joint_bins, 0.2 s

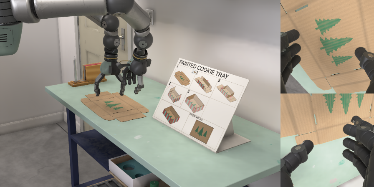R joints 96 32 -116 88 -49 18 59, 583 -103 114, -1 37 -93, -1 93 37, 46, tips 0 -32 144, 23 33 146, 0 33 146, -23 33 146. L joints 90 7 -113 80 -70 7 -41, 525 21 62, -6 3 -100, 91 -42 -6, 87, tips 0 55 146, 23 -50 147, 0 -50 147, -23 -53 147. Torso joints 723. Base. Camera -144 -1538 628, 44 84 -32, 88 -47 0

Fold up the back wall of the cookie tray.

123 117 129 115 130 131 126 67 128 137 125 128 125 127 128 125 127 128 125 127 122 129 134 121 123 128 165 159 128 126 128 128 129 128 128 129 128 128 133 128 129 128 128 128
